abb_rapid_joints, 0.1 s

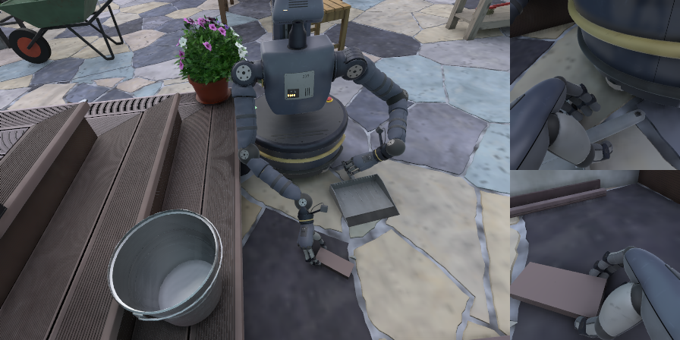R joints 38 6 -67 56 -13 -44 128, 654 8 19, 39 50 -77, 80 -61 0, 58, tips 15 10 125, 24 83 125, 6 83 125, -10 43 56, -22 42 51. L joints -10 52 -13 111 90 -83 -54, 257 251 99, -42 -6 -91, -15 99 0, 45, tips 15 -17 124, 21 -77 125, 4 -78 125, -12 -78 122, -27 -80 109. Torso joints 20. Camera 1134 -191 1044, -69 -3 -72, 5 99 -9
T_ROB_R: MoveAbsJ [38.5,6.1,-67.3,56.2,-13.3,-44.0,128.4], vmax, fine, tool0;
T_ROB_R: g_MoveTo 57.9;
T_ROB_R: Set_thumb [15.4,10.0,124.5];
T_ROB_R: Set_index [23.6,82.9,125.3];
T_ROB_R: Set_middle [6.4,82.9,125.3];
T_ROB_R: Set_ring [-10.1,43.3,55.8];
T_ROB_R: Set_little [-21.8,41.5,51.2];
T_ROB_L: MoveAbsJ [-10.5,52.1,-12.5,111.3,90.3,-83.3,-53.6], vmax, fine, tool0;
T_ROB_L: g_MoveTo 45.2;
T_ROB_L: Set_thumb [15.1,-17.4,124.4];
T_ROB_L: Set_index [21.0,-77.0,125.3];
T_ROB_L: Set_middle [4.1,-78.2,125.4];
T_ROB_L: Set_ring [-12.4,-78.4,121.7];
T_ROB_L: Set_little [-27.3,-80.2,109.2];
Set_torso [20.3];

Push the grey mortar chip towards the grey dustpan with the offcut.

T_ROB_R: MoveAbsJ [38.9,5.4,-67.4,55.1,-12.7,-44.3,127.6], vmax, fine, tool0;
T_ROB_R: g_MoveTo 63.4;
T_ROB_R: Set_thumb [15.4,6.6,124.5];
T_ROB_R: Set_index [23.6,86.4,125.3];
T_ROB_R: Set_middle [6.4,86.4,125.3];
T_ROB_R: Set_ring [-10.4,42.7,55.7];
T_ROB_R: Set_little [-21.2,40.7,52.0];
T_ROB_L: MoveAbsJ [-12.1,50.2,-14.6,110.2,87.3,-80.9,-55.2], vmax, fine, tool0;
T_ROB_L: g_MoveTo 45.7;
T_ROB_L: Set_thumb [15.1,-16.3,124.4];
T_ROB_L: Set_index [21.0,-77.9,125.3];
T_ROB_L: Set_middle [4.1,-77.8,125.4];
T_ROB_L: Set_ring [-12.4,-78.3,121.7];
T_ROB_L: Set_little [-27.3,-80.0,109.2];
